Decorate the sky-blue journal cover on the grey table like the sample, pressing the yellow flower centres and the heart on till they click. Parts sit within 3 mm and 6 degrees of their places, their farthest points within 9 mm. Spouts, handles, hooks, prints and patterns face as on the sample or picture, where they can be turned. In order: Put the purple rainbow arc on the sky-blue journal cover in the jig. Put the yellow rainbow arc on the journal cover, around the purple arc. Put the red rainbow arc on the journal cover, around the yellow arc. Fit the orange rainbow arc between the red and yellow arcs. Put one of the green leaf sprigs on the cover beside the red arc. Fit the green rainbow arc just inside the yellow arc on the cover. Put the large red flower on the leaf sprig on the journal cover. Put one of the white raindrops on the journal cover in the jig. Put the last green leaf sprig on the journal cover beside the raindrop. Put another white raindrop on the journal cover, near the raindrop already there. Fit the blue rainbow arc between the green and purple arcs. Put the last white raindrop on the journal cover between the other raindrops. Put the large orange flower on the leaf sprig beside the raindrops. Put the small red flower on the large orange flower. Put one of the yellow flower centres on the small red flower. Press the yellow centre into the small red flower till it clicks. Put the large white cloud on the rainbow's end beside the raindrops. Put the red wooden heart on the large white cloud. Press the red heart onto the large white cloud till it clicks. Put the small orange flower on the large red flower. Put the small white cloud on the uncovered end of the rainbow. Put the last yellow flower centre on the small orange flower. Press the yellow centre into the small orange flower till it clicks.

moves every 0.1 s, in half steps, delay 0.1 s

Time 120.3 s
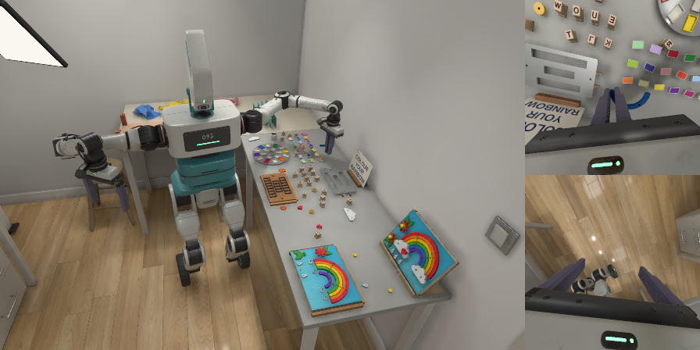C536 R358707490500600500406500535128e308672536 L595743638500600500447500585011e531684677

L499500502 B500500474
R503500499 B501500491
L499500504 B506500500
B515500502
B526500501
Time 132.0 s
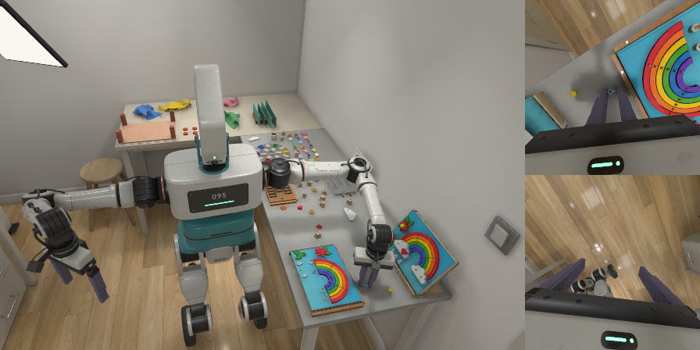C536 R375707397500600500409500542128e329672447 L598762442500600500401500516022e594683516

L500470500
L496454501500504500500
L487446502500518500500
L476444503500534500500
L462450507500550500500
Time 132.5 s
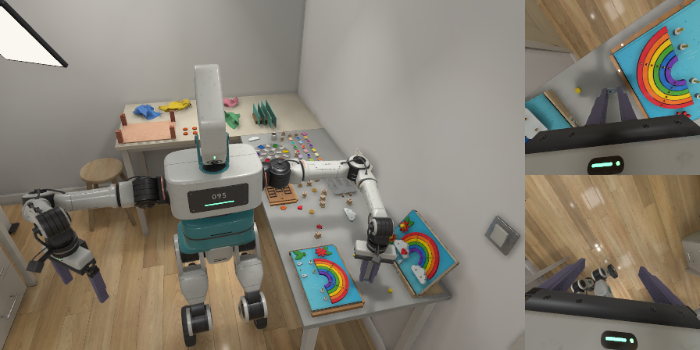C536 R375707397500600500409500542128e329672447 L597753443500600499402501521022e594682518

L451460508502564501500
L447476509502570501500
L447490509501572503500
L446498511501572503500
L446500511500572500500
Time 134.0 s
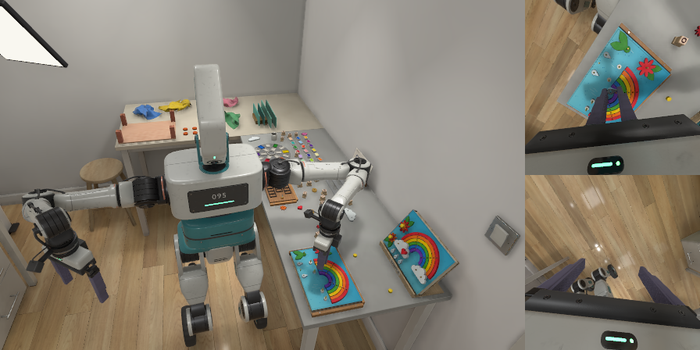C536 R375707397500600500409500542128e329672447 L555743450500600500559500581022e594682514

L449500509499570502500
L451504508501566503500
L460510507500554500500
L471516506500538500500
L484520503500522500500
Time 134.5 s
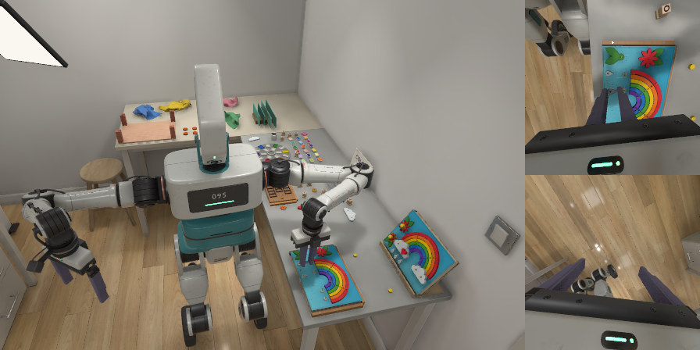C536 R375707397500600500409500542128e329672447 L542744452500600500595500531022e594683506

L493522502
L498520499500502500500
L500514500
L502508501
L502504501
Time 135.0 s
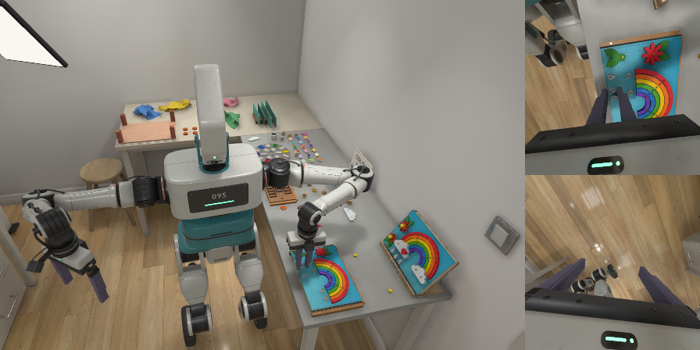C536 R375707397500600500409500542128e329672447 L540749453500600501598500521022e594684504

hold
hold
L500502500
L500506500499500502500
L500514500
L500520500
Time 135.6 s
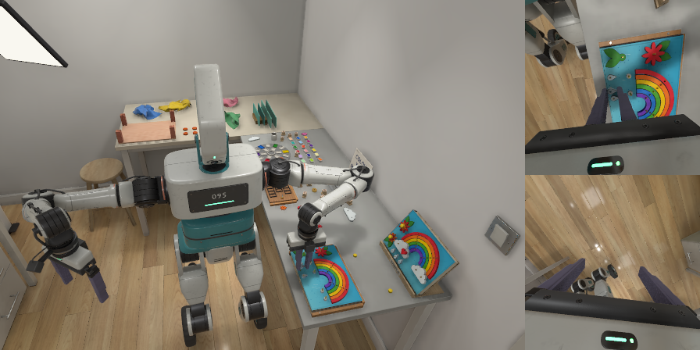C536 R375707397500600500409500542128e329672447 L540751453500600500598500521022e594684505

L500520500
L500516500
L500510500
L500506500500500500510
L500502500500500500503
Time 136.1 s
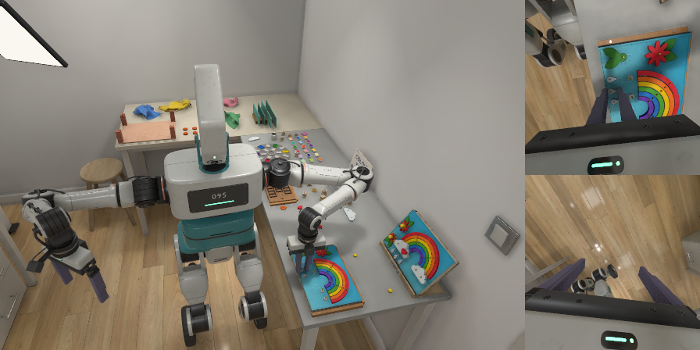C536 R375707397500600500409500542128e329672447 L540755453499600500598501521022e594686505

hold
hold
hold
hold
hold
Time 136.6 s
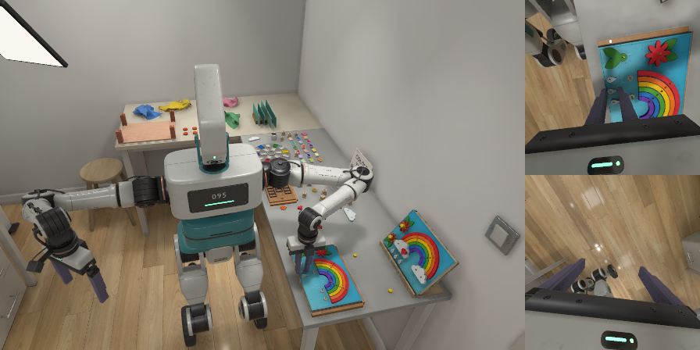C536 R375707397500600500409500542128e329672447 L540755453499600500598501521025e594686505

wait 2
L500496500
L500490500501500498500
L500476500
L500464500
L500460500
L500462500
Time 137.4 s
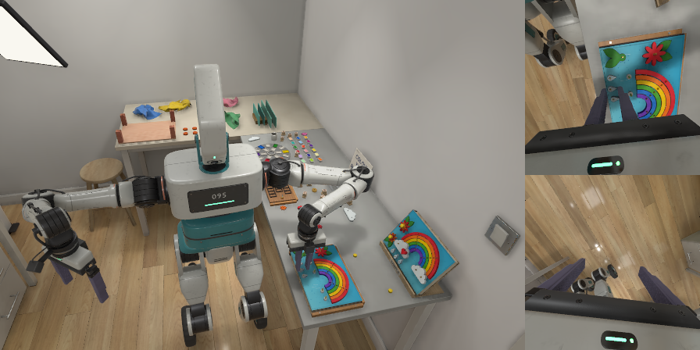C536 R375707397500600500409500542128e329672447 L540750453500600500598500521025e594685504

L500472500
L500486500
L500494500
hold
hold
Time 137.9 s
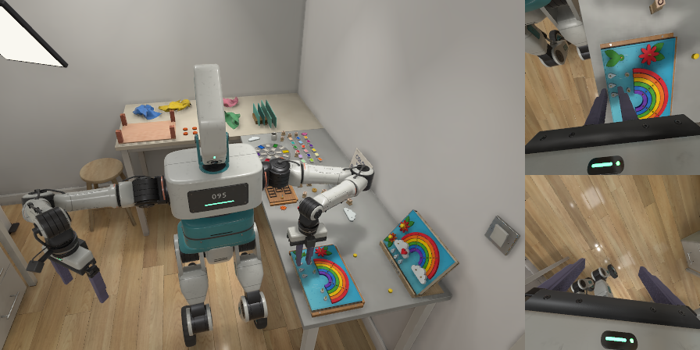C536 R375707397500600500409500542128e329672447 L540744453500600500598500521025e594683504

hold
B499500502
B498500510
B496500521
B495500532
R502500501 B493500542
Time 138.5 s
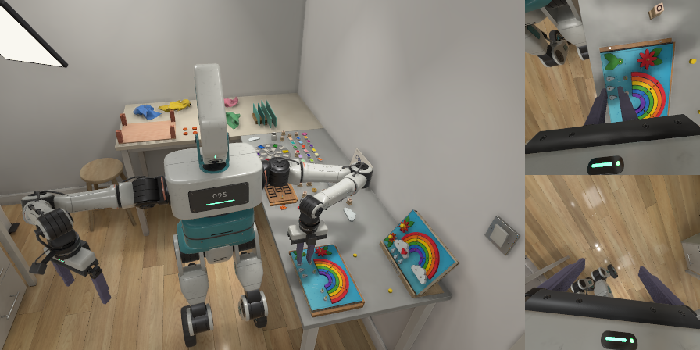C536 R378708396500600500408500539128e330672444 L541744456500600501597500524025e594683509

R503500499 L502500501 B492500551
B490499559
L501500503500498500500 B489499565
R500500500 L499500502 B488499571
B488499575
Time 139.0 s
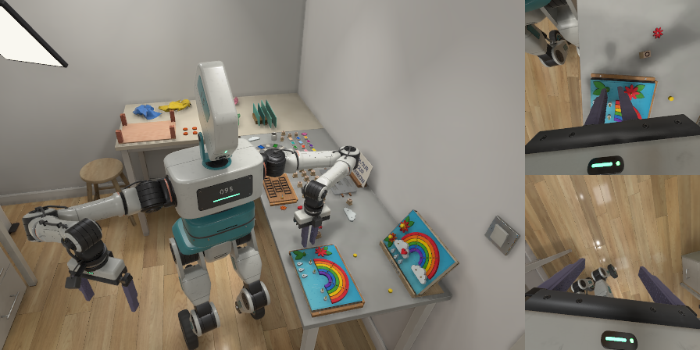C536 R400708387500600500402500520128e343672425 L548744479500600500590500544025e588683542

B487499578
B487499579
B487499578
B488499575
B489499571
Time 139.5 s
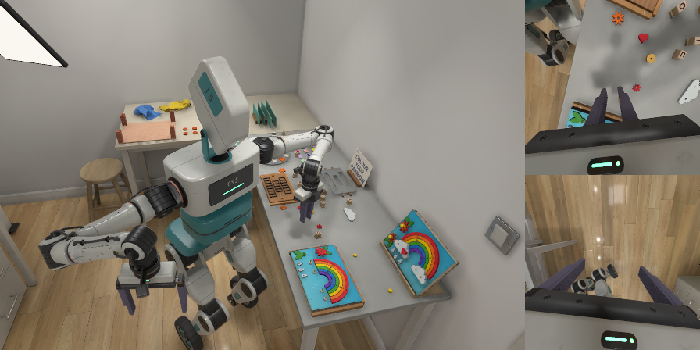C536 R434707382500600500400500491128e369672402 L548744514500600500573500568025e569683586

B489499567
B490500560
B491500552
B493500543
L501500498 B495500534
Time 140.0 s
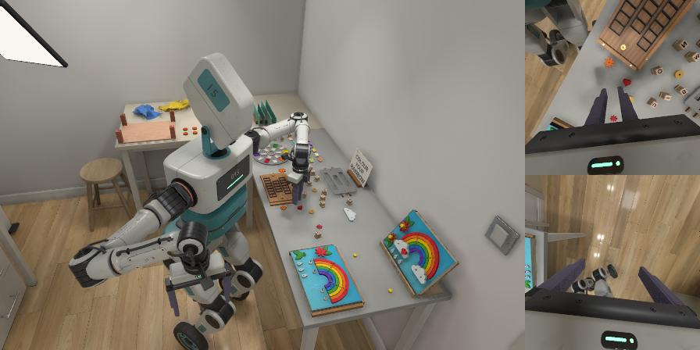C536 R462707386500600500406500467128e394672389 L541744542500600500554500584025e544683616

R498500499 B497500523
B498500512
R498500499 L501500498
L501500498500502500500
hold
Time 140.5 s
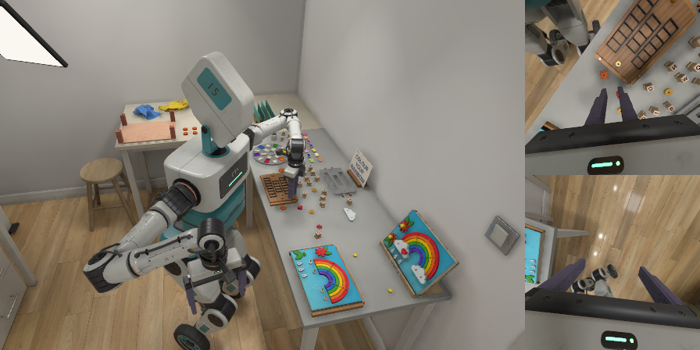C536 R470707389500600500408500460128e402672387 L537744549500600500548500588025e535683624

hold
hold
L500500506500494500524
L501500517500486500500
L505500539500470500500
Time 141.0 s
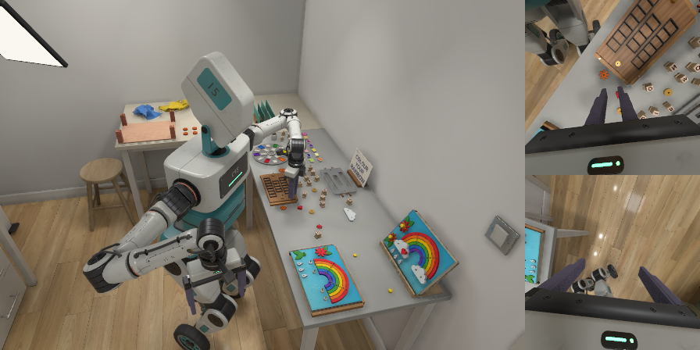C536 R470707389500600500408500460128e402672387 L538744550500600500546500589025e534683624

L506500561500452500500
L503500578500440500500
L500500588500434500500
L497500591500430500500
L493500590500430500500
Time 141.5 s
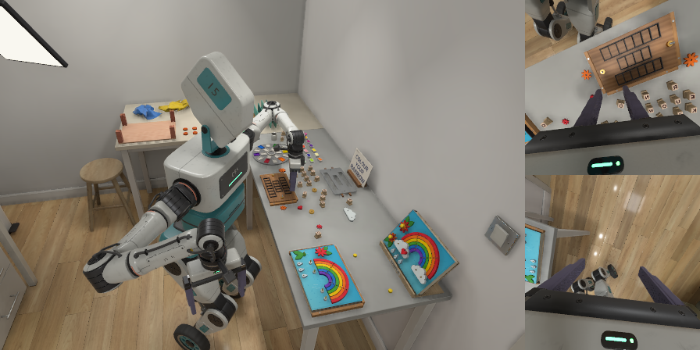C536 R470707389500600500408500460128e402672387 L538744569500600500496500600049e514680638

L491500589500430500500e387486528
L489500591502430501500e392492519
L487500590502430501500e396494510
L487500590502430501500
L487500588502430501500
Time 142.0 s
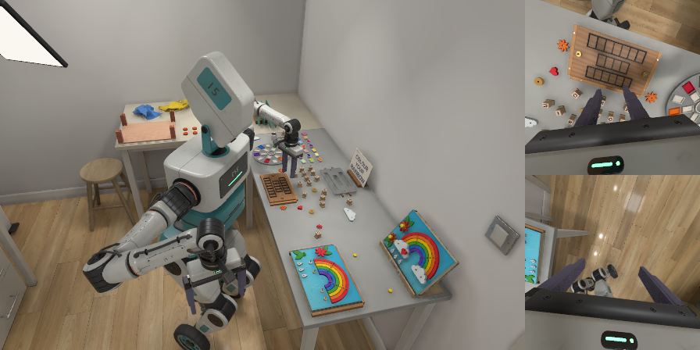C536 R470707389500600500408500460128e402672387 L535744594500600499434500576049e483676645

L485500590502430501500
L485500590500430500500
L486502586501432498500e440500485
L490508574502442501500
L492516560502454501500
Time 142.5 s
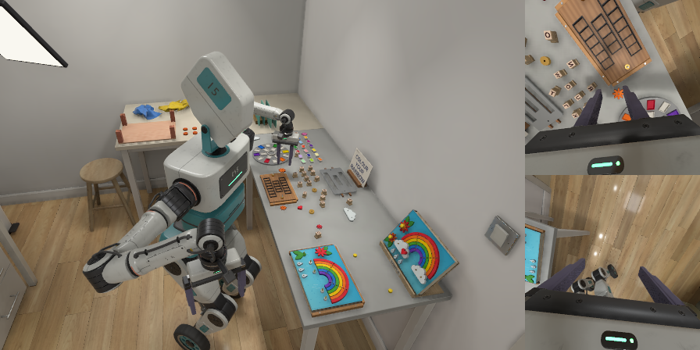C536 R470708389500600500408500460128e402672387 L531745618500600499402500520049e461673642

L496526541502470501500
L497532522502484501500
L500530508
L501526503
L501518498501500498500
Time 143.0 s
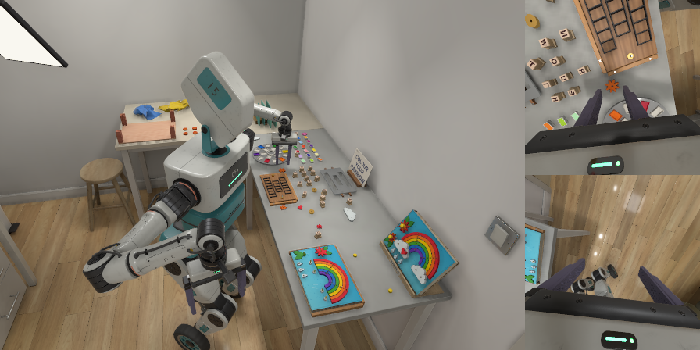C536 R470707389500600500408500460128e402672387 L531752626499600500400499500049e458673642

L500510500
L500504500
hold
hold
L499506497e500506500
L499512497499500502500e501510503
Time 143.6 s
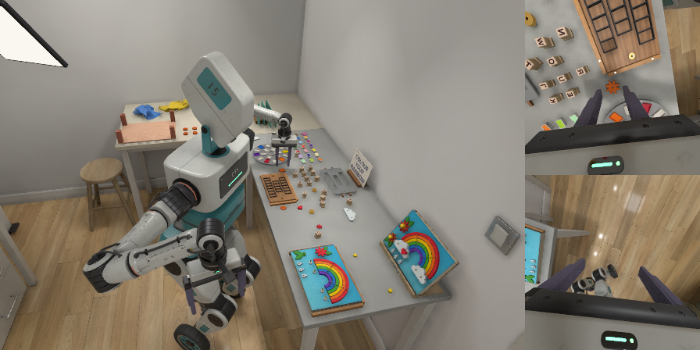C536 R470707389500600500408500460128e402672387 L531754626500600500400500500049e458673642

L500522500
L502528501
L500530500
L500524500
L500516500
